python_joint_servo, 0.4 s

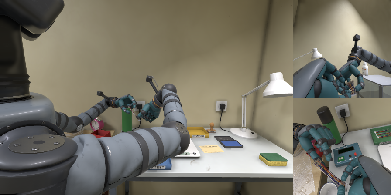R joints 79 6 -56 58 -88 78 -143, 487 120 228, -58 48 -65, 80 50 -33, 4, tips 17 33 107, 19 59 108, 6 45 64, -10 42 57, -21 41 52. L joints 52 29 1 54 114 -97 -32, 499 178 266, -24 -88 -41, -59 47 -66, 14, tips 15 -26 124, 15 -67 126, 6 -44 74, -10 -40 66, -21 -39 60. Torso joints 641. Camera 54 -381 471, 69 70 -20, 71 -70 0
right.servo_j([1.387, 0.097, -0.985, 1.008, -1.537, 1.362, -2.499])
right.gripper.move(0.004)
right.move_thumb(0.017, 0.033, 0.107)
right.move_index(0.019, 0.059, 0.108)
right.move_middle(0.006, 0.045, 0.064)
right.move_ring(-0.010, 0.042, 0.057)
right.move_little(-0.021, 0.041, 0.052)
left.servo_j([0.899, 0.504, 0.011, 0.936, 1.997, -1.694, -0.563])
left.gripper.move(0.014)
left.move_thumb(0.015, -0.026, 0.124)
left.move_index(0.015, -0.067, 0.126)
left.move_middle(0.006, -0.044, 0.074)
left.move_ring(-0.010, -0.040, 0.066)
left.move_little(-0.021, -0.039, 0.060)
torso.move(0.641)

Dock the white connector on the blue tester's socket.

right.servo_j([1.387, 0.096, -0.985, 1.007, -1.537, 1.361, -2.499])
right.gripper.move(0.000)
right.move_thumb(0.017, 0.036, 0.105)
right.move_index(0.019, 0.055, 0.106)
right.move_ring(-0.010, 0.042, 0.058)
right.move_little(-0.021, 0.041, 0.053)
left.servo_j([0.756, 0.437, 0.039, 1.112, 2.001, -1.592, -0.544])
left.move_middle(0.006, -0.044, 0.075)
